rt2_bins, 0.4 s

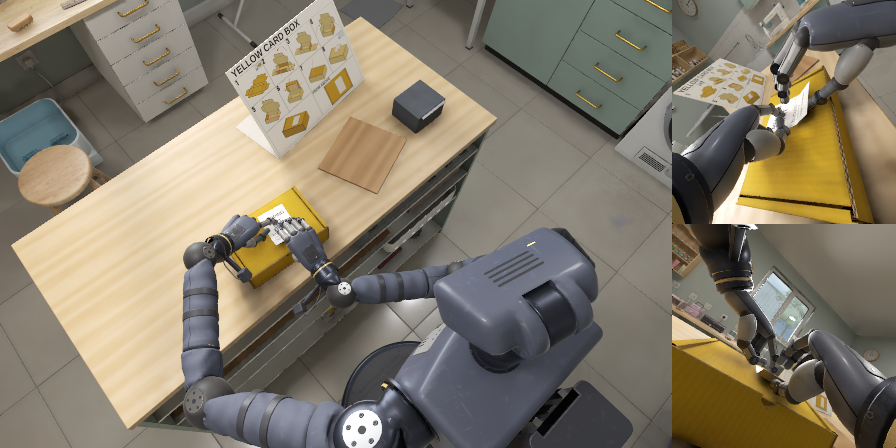R 565 51 967, 85 -4 -53, 53 -2 85, 24, tips 15 24 124, 21 64 125, 4 64 126, -12 64 122, -27 66 110. L 615 102 926, 7 -24 -97, -27 93 -25, 0, tips 32 -78 95, 29 -110 121, 5 -40 64, -10 -38 59, -22 -37 55. Base. Camera 100 260 2025, 34 -28 -90, -66 -75 -1

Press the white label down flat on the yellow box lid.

0 110 129 132 128 128 128 196 128 131 128 128 130 128 128 130 127 128 130 128 128 129 128 128 128 128 128 128 128 255 128 128 128 128 128 128 128 128 128 128 128 128 128 128 128 128 128 128
